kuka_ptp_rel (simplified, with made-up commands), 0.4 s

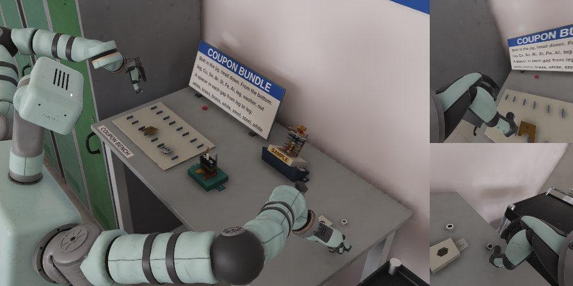R joints 123 82 -121 100 -141 70 -63, 647 -402 26, 40 15 -90, 35 -94 0, 11, tips 15 23 90, 14 56 91, 5 37 62. L joints 143 94 -114 120 -134 87 -90, 565 313 155, 29 -24 -93, -64 -77 0, 35, tips 13 -6 94, 13 -72 94, 5 -37 62. Torso joints 121. Base. Camera -45 -854 937, 48 63 -61, 80 -60 0

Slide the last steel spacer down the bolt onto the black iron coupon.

R: PTP_REL {A1 -2.55, A2 -3.98, A3 -1.54, A4 -3.18, A5 -0.26, A6 -3.23, A7 4.75}
R: GRIP(10.4)
L: PTP_REL {A1 0.54, A2 0.30, A3 0.15, A4 0.21, A5 0.02, A6 0.55, A7 -0.40}
L: GRIP(35.5)
SET_torso({t1 -1.6})
